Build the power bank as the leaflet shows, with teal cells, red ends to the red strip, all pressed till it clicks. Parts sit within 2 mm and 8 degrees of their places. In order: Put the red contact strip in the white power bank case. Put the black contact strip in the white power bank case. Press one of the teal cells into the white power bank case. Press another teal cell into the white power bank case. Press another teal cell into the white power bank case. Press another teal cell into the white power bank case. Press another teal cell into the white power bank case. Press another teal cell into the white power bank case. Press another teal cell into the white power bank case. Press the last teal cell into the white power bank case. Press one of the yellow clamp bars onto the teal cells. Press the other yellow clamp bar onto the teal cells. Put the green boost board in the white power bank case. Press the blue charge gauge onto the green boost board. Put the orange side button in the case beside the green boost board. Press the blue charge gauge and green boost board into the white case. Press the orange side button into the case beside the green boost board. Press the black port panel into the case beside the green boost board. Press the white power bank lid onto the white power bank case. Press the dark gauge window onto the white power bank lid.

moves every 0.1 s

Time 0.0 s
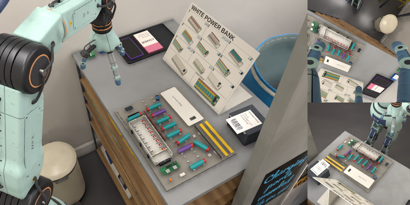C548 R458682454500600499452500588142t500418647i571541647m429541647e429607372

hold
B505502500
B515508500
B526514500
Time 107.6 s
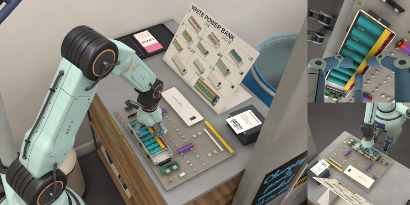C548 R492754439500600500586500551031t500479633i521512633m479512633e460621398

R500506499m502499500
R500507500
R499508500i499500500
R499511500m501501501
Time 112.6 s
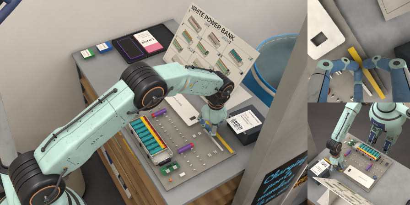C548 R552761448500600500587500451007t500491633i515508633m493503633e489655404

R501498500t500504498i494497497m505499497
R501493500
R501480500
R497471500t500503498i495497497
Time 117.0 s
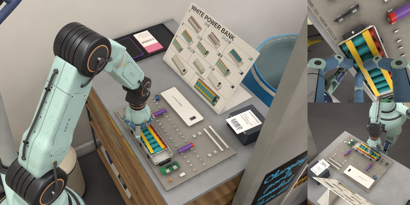C548 R481754441498600500588501452019t500482630i513508629m484510630e456620399

R518500486500501499500t500497502i505503503m498501503
R514501489t500492505i511506507m491505507
R507502494m490506507
R502504498
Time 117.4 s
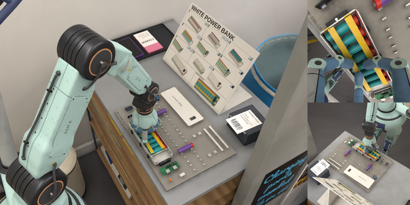C548 R487754436499600500587501451024t500480632i517509631m483510632e458620397

R500506500
R500507500
R500509500
R500511500t500499502m499500502
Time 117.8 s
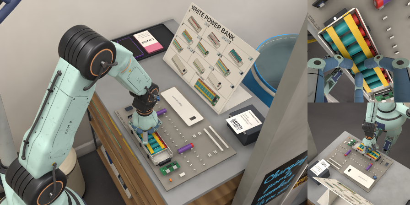C548 R487755436499600500587501451026t500479631i518510632m482511631e459621397

R500511500m499500503
Rt500501501i498499500m501499501
Rt500504499i493497497m505497498
Rt500508497i489494494m510494495
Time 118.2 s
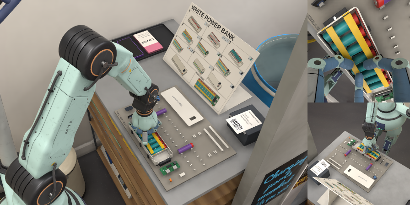C548 R487756436499600500587501451020t500481629i514508629m484510628e459621398

R501508500t500511496i486492491m514491492
R502497499t500512496i486492489m515491491
R504487496500498499500t500506500i492496496m508495496
R512482485500493499500t500490507i511507508m490506508
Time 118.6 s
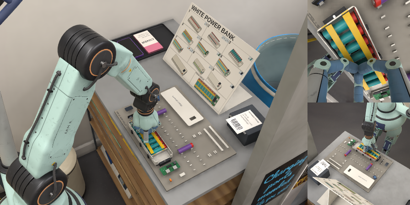C548 R489753435500600500589500454000t500490626i507503625m493504626e458620396

R520484474500488500500
R520492475500489500500t500491505
R511498487
hold
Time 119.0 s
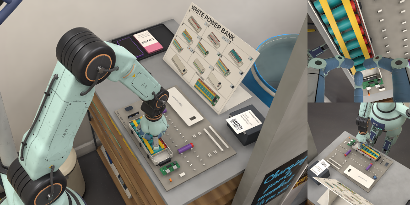C548 R495750427499600501593501464023t500480633i517509632m483509632e459617390

hold
hold
R521500475500488500500
R540501452500478500500
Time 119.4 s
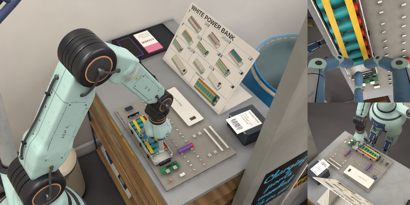C548 R501750420500600500597501476024t500480633i517510632m483509632e460617388

R539501451500479500500
R529502462499483499500
R519506476499488499500
R512509485499492499500
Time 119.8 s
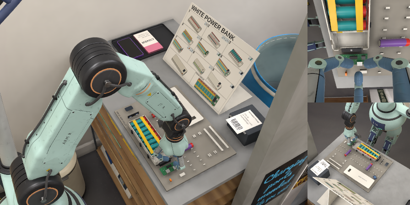C548 R513752406500600501600500498024t500480633i517510632m483510632e466619382

R506507493
hold
hold
R500500500
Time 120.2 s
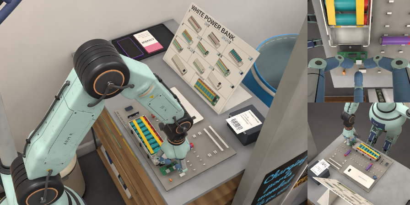C548 R514753405500600500600500500024t500480633i517510632m483510632e468620382

R500501500
R500507500
R500513500500499501500
R500514500
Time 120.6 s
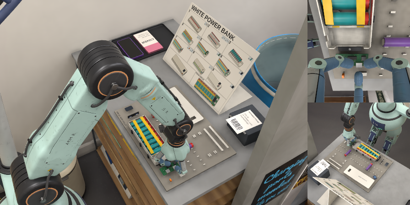C548 R514757405499600500600501501024t500480633i517510632m483510632e470621383

R500511500
R499506500
hold
Ri500501501
R500501499i500500502
Rt500505500i497498501m504498500
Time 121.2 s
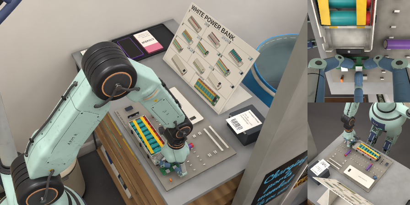C548 R513759405500600500600500501024t500480633i517510631m483510632e472623384

hold
Rt500505500i497498501m504498500
Rt500504500i497498501m501500500
Rt500504500i497498501m500501500
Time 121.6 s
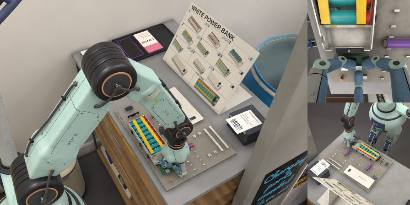C548 R514759405500600500600500501014t500486633i513507632m486508633e472623384

Rt500504500i497498501
Rt500504500i497498501
Rt500499500i497498501
Rt500501498i499499499m503498498
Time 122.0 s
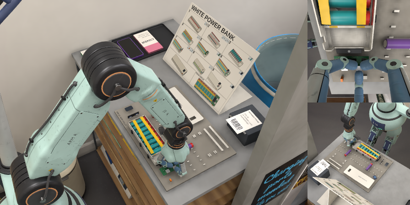C548 R514759405500600500600500501011t500488633i510506632m485509633e472623384

Rt500504497i497498497m505496497
Rt500506496i495497496m508495495
hold
Ri494497496
R500498500
R500493500
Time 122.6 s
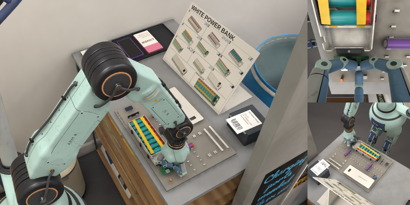C548 R513759405499600500600501501011t500488633i511506631m486509632e471623384

R500483500t500505497i495497497m506495497
R499475501500500499500t500504497i496498497m504496497
R494474508502500495500i496498498
R488479516505500492500
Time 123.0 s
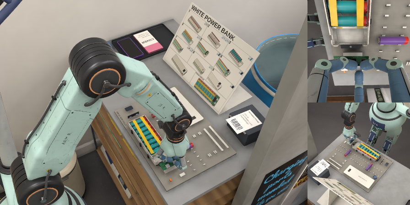C548 R513749406503600501600497501011t500488633i510506632m486509633e464617381

R485488521507500489500
R485497522507500488500
R488506517505500491500
R492510511504500494500
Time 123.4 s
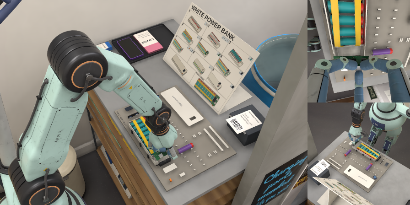C548 R507747415518598510598482500011t500488633i510506632m486509633e457613381

R497508505
R499503502
hold
hold
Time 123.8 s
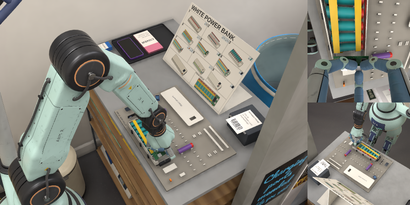C548 R506749416521597512598479499011t500488633i510506632m486509633e457614382

R499503500
R499507500499501500500
R500507500
R500505500
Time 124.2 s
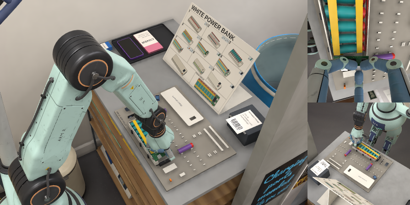C548 R506752416521597511598479499011t500488633i510506632m486509633e458615384

R500503498
R499502497499500501500
R500503498498500503500
R501505499498500504500
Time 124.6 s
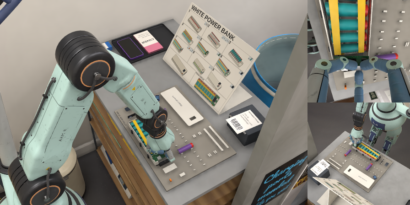C548 R506753415518598509598482499011t500488633i511506632m486509633e460616384

R501506500497500505500i496497496m504496497
R501506501496500506500
R501505502496500507500
R501505502496500508500t500505497
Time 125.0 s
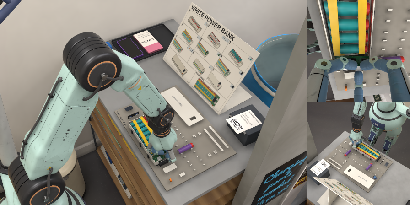C548 R506755416509600504600491500011t500488633i511505631m485508631e463618386

Ri495496497m506496498
R500505501t500506497i494496497
hold
Rm507496497
hold
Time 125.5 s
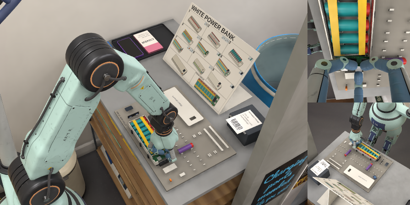C548 R506755416506600503600494500011t500488632i511506631m485508632e464619387

R500502500
R500500500
R500500501500498500500
R500500501500496500500
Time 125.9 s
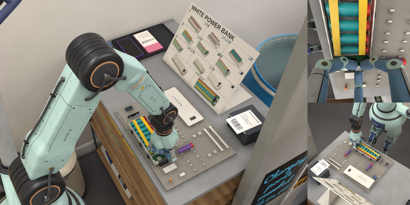C548 R506755416506600503600494502011t500488633i511505632m486508633e464619387

Rt500504496i496497497m505498497
hold
hold
R500501500500499501500
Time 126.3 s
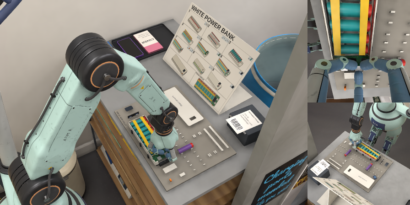C548 R506755416506600503600494503011t500488633i511505632m486508633e464619387

R500502500501499502500
R500502500503499504500
R500502499505500505500
R501502499505500505500
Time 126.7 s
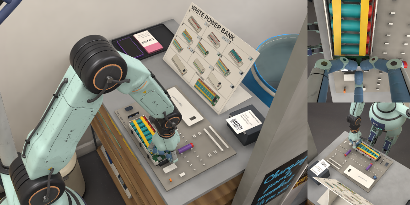C548 R506756416500600508600500504011t500488632i511506632m486508633e466620386

R501501499505500504500
R500501500503500503500
R500500500
R500500500
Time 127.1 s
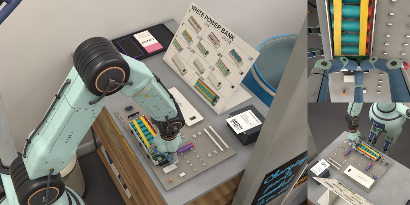C548 R506756416496599511600503504011t500488632i511506632m486508633e467620385

hold
hold
R500500500500501500500
R500501500500502500500
R500502500500502501500
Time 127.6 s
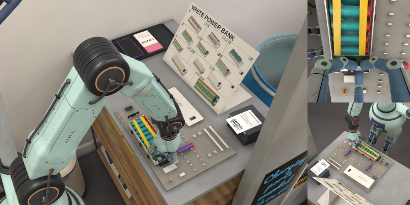C548 R506756416496599511600503503011t500488632i511506632m486508633e468620385

R500502500499501502500
R501502500t500504498i496496496
hold
Ri495496496
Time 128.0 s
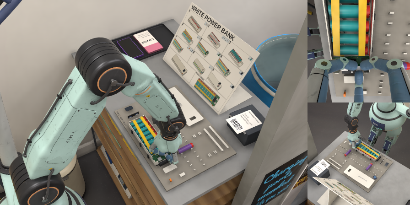C548 R506756416495599510600505502011t500488632i511506631m486508633e468621386

Ri495495496m506497497
Rt500503498i496496497m504497498
Rt500501499i499499499m501499499
Rt500499500i501501500m499501500
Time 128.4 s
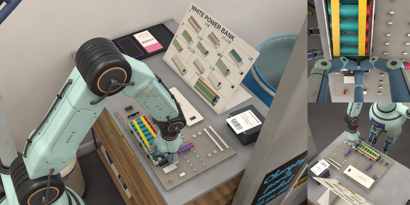C548 R506756416495599510600505502011t500488632i511505631m486508633e468621386

Rt500497500i503502500m497502500
Rt500496500m496502500
R500500500i503502501m499500500
Ri503502501
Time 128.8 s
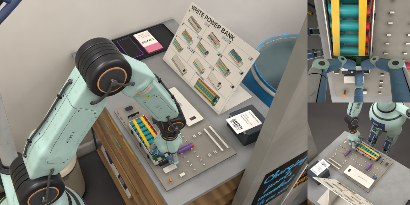C548 R506756416495599510600505502017t500484632i513506631m483510633e468621386

hold
R500500499m501500500
R498496496502500501500i502502501
R497494492503500503500
R497497489504500504500t500498500
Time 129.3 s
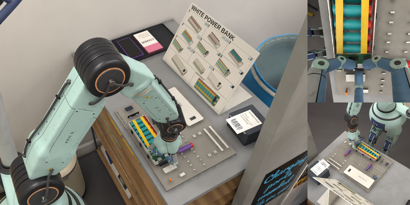C548 R505755414493599513600507502018t500484632i515508631m484509633e468620384

R497503490503500504500i500500501
R498505494502500502500i500500501
R499505498
R500506500
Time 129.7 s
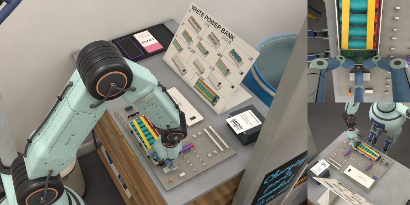C548 R505756412490598516599510502020t500482632i516509632m484509633e470621382

R500507500
R500508500t500499501i500501501
R499510500t500499502
Rt500498502i501502502m501499499
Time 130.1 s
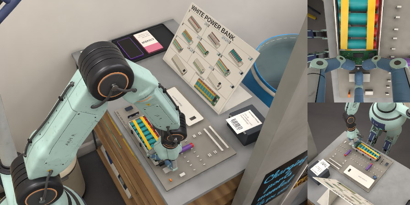C548 R505757412490598516599510502018t500484629i515507630m484509633e470621382

R499509500t500501501i497499500m505497496
Rt500504500i493497498m510494494
Rt500506499i490495496m512493492
Rm508495495
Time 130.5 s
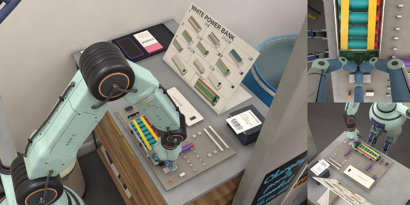C548 R504758411489598516599510502003t500489626i508504626m493504627e471622383

R500504500t500500503i499499501m501499500
R501503500t500497504i502501503m497502502
R501503499t500496505i503502504m496503503
R501503498t500495505i504503504m496503503
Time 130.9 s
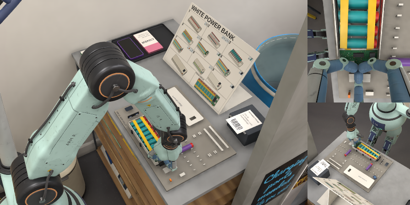C548 R505758411490598516599510502004t500489627i508504627m491505629e471622382

Ri505504504m496503503
Rt500495504i505504504m497502502
Rt500495504m497502501
Ri505504504m498501501
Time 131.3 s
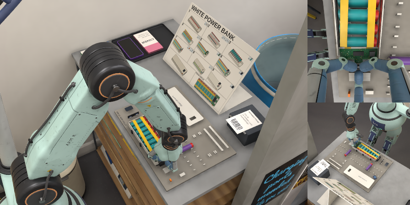C548 R505758411490598516599510502010t500487628i510505628m487508631e471622382

R499503501m498501501
R498497502499500500500t500496504
R496492504498500499500t500496504
R493492507496500498500
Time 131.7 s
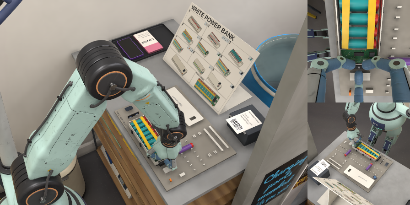C548 R504756412491599514600509502017t500483632i514508631m486508632e469621382

R492494509495500497500t500498501i502501501m499501501
R495497506496500498500
hold
Rm499500500
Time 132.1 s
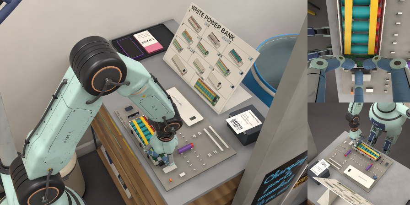C548 R502755414493599510600507501019t500482633i515509632m485509633e466619384

hold
hold
R500503501
R499505502501500500500
R499505502
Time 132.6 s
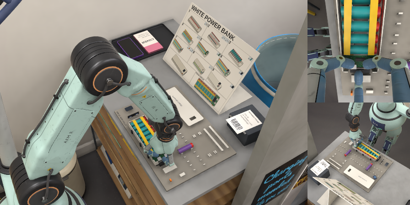C548 R502756414493599510600507501020t500482633i515509632m484509633e467620384

R500504500
hold
R501501498
R501501498
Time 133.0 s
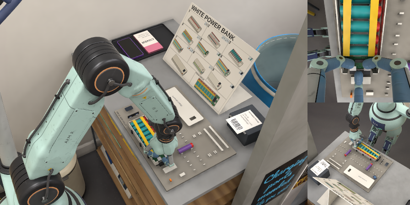C548 R502757414493599511600507502020t500482633i515509632m484509633e467620385

R501501498i500501501
R501500498
R501500498i500501501
hold
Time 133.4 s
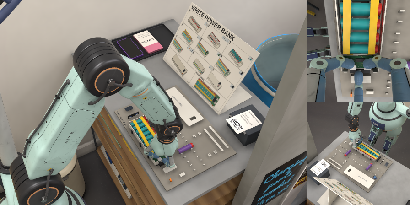C548 R503757413493599511600507501020t500482633i516509633m484509633e468620384

hold
Rt500501500
R500501500
R499501501
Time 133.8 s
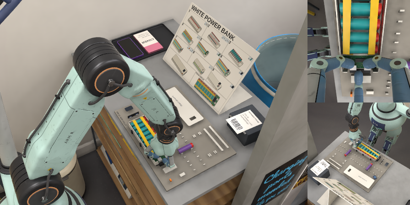C548 R503757413493599511600507501020t500482633i516509633m484509633e468620384

R499499502
R499496502
R502495499501500500500
R506497495503500501500
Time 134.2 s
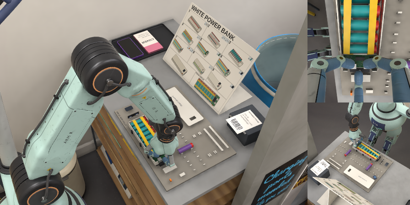C548 R503755413493599512600507501020t500482633i516510633m484509632e467620384

R507498494
R504499497501500501500
hold
hold
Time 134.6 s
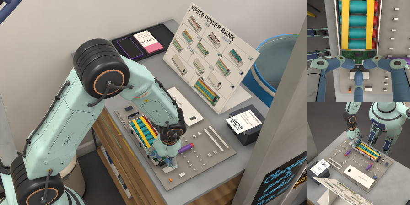C548 R505755412491599513600508502020t500482633i516510633m484509633e468620382

hold
R499504499500501500500
R499507499
R499508500
